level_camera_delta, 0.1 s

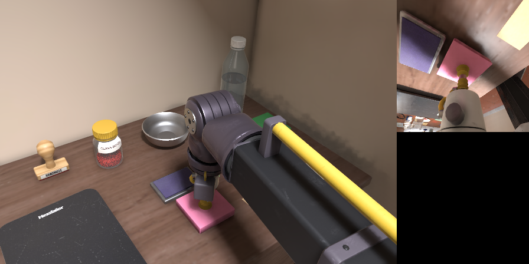R 30 463 404, 0 100 0, 99 0 -17, 0. Camera 1301, 2 60 80, 100 -4 0

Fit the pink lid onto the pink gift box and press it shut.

R502479506
